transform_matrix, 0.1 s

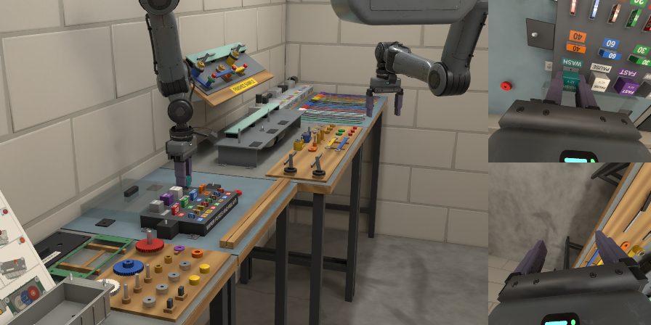R 504 -218 175, 0 0 -100, 0 100 0, 94. L 230 514 68, 1 -1 -100, -85 52 -1, 27. Base. Camera -1393 677 610, 94 -20 -29, -21 -98 0
right matrix: -1.000 0.000 0.000 0.504 0.000 1.000 0.000 -0.218 0.000 0.000 -1.000 0.175; gripper: 0.094
left matrix: -0.520 -0.854 0.009 0.230 -0.854 0.520 -0.013 0.514 0.006 -0.014 -1.000 0.068; gripper: 0.027
base: 0.000 0.000 0.000

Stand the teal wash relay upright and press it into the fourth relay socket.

left matrix: -0.513 -0.859 0.009 0.230 -0.859 0.512 -0.014 0.515 0.007 -0.014 -1.000 0.063; gripper: 0.000
